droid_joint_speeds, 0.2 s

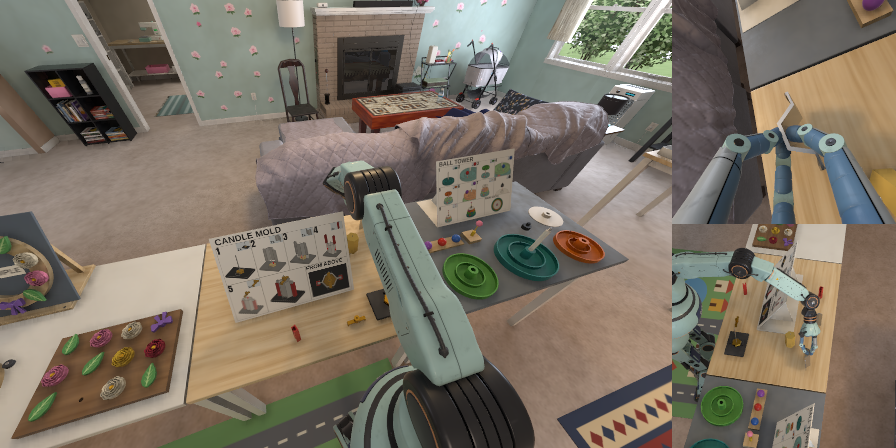R joints 16 63 58 -45 54 -104, 620 -337 112, -2 -61 -80, -44 72 -54, 0, tips 0 -6 145, 9 6 146, -5 2 146. Torso joints 309. Base. Camera 39 168 784, 60 -36 -71, -52 -86 0

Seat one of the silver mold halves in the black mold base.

[0.09, 0.04, -0.23, 0.37, 0.81, 0.62, 0.81, 0.000, 0.000, 0.000, 0.000, 0.000, 0.000, 0.000, 0.000, 0.000, 0.000, 0.000, 0.000, 0.00]
